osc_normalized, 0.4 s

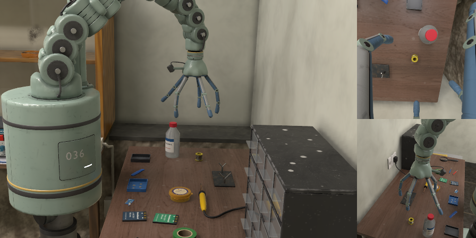R 108 527 196, 0 3 -100, 9 100 3, 156, tips 0 -85 192, 136 -44 168, 49 68 192, -49 68 192, -136 -44 168. Camera 1235 -693 626, -68 68 -27, 70 71 3

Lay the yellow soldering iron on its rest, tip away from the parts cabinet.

[0.384, -0.334, -0.006, 0.078, -0.011, -0.228, -0.38, 0.000, 0.061, 0.001, 0.000, 0.000, 0.000, -0.053, -0.073, -0.001, 0.053, -0.073, 0.000, 0.000, 0.000, 0.000]
